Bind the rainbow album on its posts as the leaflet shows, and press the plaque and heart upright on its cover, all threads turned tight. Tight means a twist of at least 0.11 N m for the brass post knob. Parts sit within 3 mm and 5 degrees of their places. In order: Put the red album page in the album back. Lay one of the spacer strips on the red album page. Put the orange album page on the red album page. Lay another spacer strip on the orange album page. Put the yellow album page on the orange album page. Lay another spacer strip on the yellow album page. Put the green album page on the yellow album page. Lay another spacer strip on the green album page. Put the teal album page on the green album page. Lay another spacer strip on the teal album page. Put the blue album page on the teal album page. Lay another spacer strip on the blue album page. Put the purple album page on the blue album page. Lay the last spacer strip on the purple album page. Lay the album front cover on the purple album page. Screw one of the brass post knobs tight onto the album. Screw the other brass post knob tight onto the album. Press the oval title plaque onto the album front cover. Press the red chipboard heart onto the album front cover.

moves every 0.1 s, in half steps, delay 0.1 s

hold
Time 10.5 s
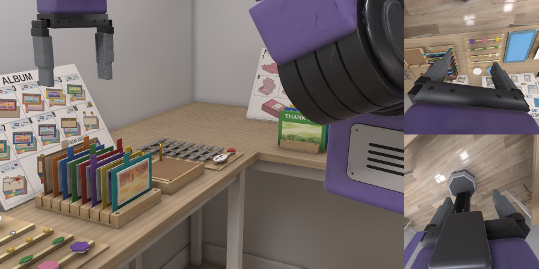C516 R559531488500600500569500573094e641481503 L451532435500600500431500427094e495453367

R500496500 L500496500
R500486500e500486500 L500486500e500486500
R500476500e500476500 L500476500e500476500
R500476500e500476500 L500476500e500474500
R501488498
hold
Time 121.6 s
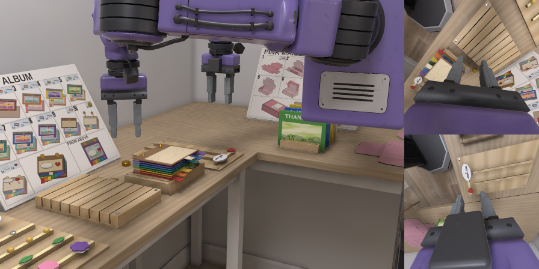C516 R512568572500600500411500545040e585497611 L458573501501600499403500478040e477504418

L447558611501388503500e511522634
L452560604501396503500e522532633
L460564586501416503500e529540613
L471568564503440503500e529548585
L484574537503466503500
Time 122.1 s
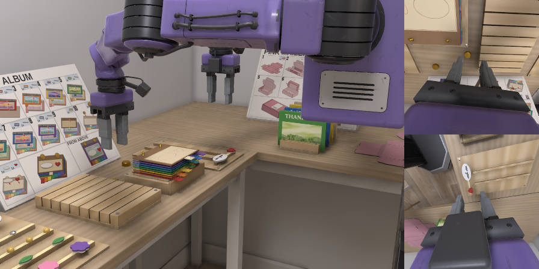C516 R513568572500600500411500545040e585497611 L447586523501600499445499416040e480510447

L492578516
L498570506
L499554502
L500532500
L500514500500500500500
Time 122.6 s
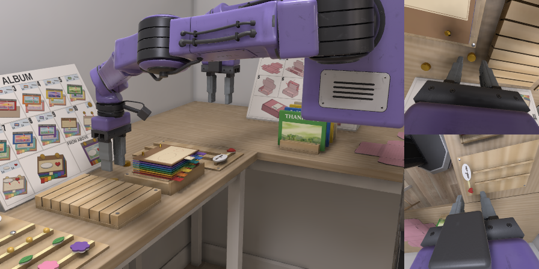C516 R513568572500600500411500545040e585497611 L446600526500600500454500411040e484519456

hold
hold
hold
L500508500
L501518498
L501530498
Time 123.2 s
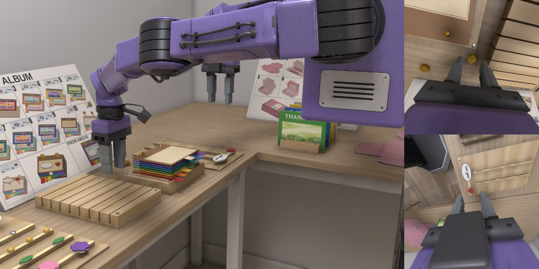C516 R513568572500600500411500545040e585497611 L446602526500600500454500411040e485520457

L501536498
L500534500
L500530500
hold
L500508500
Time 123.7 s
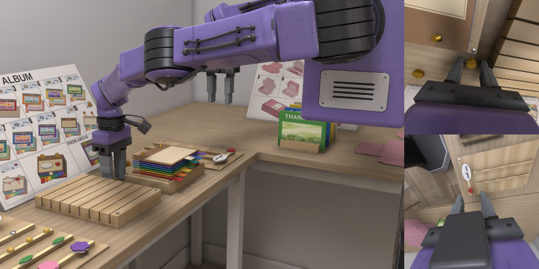C516 R513568572500600500411500545040e585497611 L446609526500600500454500411040e487524459

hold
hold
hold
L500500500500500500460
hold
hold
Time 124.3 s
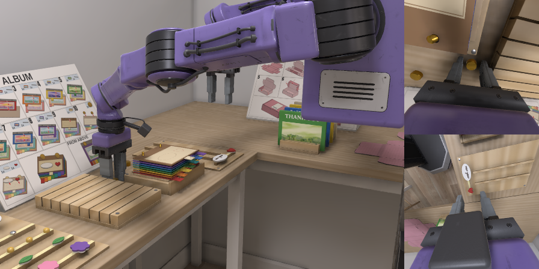C516 R513568572500600500411500545040e585497611 L446610526500600500454500411026e487525460

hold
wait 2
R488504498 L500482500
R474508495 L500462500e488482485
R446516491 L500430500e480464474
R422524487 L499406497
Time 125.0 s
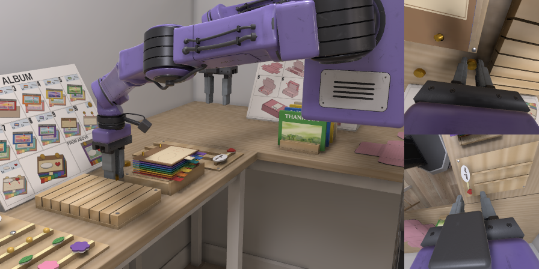C516 R510568571500600500411500546040e583497611 L446606526500600500454500411023e486524459

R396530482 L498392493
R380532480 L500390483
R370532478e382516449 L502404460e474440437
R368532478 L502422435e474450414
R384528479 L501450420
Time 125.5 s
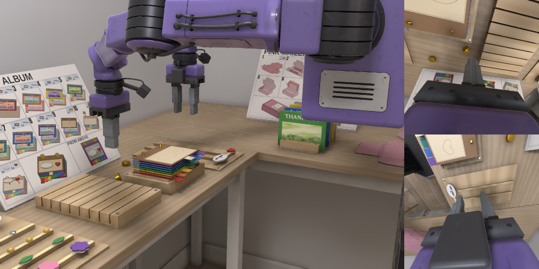C516 R486575568501600500411501545040e561496603 L446584522500600500454500411000e481511450

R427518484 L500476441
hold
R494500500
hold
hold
